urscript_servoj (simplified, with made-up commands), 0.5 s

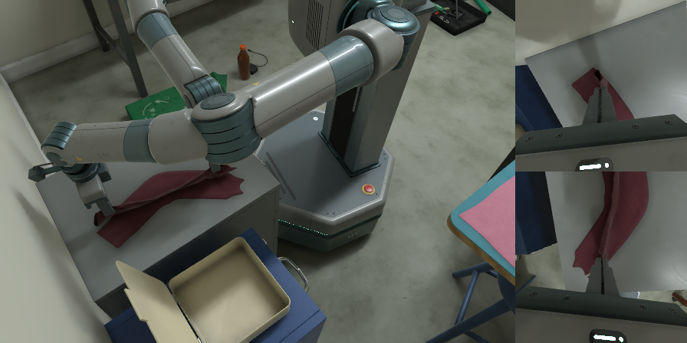R joints 92 -6 -102 94 -89 80 -83, 471 159 48, 0 -4 -100, 5 -100 4, 2. L joints 96 20 -116 62 108 -70 41, 759 171 47, 0 -4 -100, 5 -100 4, 3. Torso joints 478. Base. Camera 618 797 893, -23 -55 -81, -91 41 -2
right: servoj([1.6004, -0.1089, -1.7782, 1.6419, -1.5513, 1.4008, -1.4451])
right: rq_move(250)
left: servoj([1.6791, 0.3481, -2.0196, 1.0907, 1.8917, -1.2281, 0.7091])
left: rq_move(248)
set_torso([0.478])
set_base([0.000, 0.000, 0.0000])

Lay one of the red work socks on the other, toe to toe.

right: servoj([1.5190, -0.2341, -1.8201, 1.4678, -1.5980, 1.3644, -1.4789])
right: rq_move(206)
left: servoj([1.6140, 0.4212, -2.0229, 1.0872, 1.8446, -1.1804, 0.6475])
left: rq_move(206)
set_base([0.000, 0.000, 0.0001])
